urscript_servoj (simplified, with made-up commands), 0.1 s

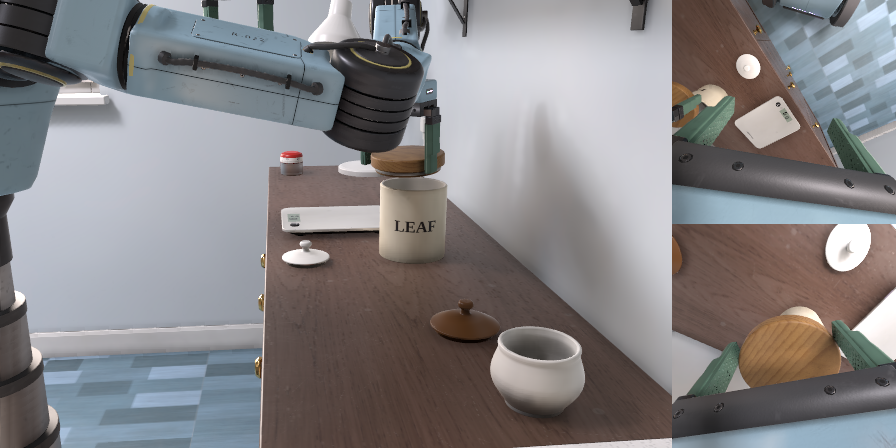R joints 68 48 -54 90 73 -105 34, 507 -321 975, 7 0 -100, -1 100 0, 107. L joints 115 -1 -89 72 113 -98 75, 416 -74 1143, 0 0 -100, 0 100 0, 110. Torso joints 267. Camera -302 -869 1147, 74 61 -27, 64 -77 0
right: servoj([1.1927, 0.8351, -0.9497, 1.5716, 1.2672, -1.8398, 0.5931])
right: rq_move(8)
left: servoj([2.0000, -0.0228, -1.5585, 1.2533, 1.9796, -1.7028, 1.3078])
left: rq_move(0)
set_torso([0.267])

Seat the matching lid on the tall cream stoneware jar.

right: servoj([1.2339, 0.7202, -0.9759, 1.4087, 1.2005, -1.8020, 0.5399])
right: rq_move(46)
